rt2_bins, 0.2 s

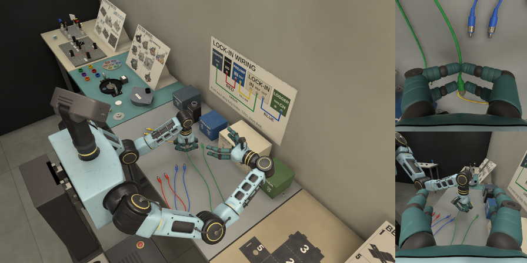R 534 -109 303, -17 98 -11, 98 17 5, 112, tips 19 -66 131, 19 66 131, -19 66 131, -19 -66 131. L 514 117 54, 0 0 -100, -86 50 0, 0, tips 19 7 109, 19 -8 109, -19 -12 108, -19 12 108. Base. Camera -27 -693 1194, 42 55 -72, 80 -60 0

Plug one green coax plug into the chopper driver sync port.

0 128 126 128 129 128 128 0 128 128 128 128 128 128 128 128 128 128 128 128 128 126 128 128 128 128 255 128 128 128 128 128 128 128 128 128 128 128 128 130 139 128
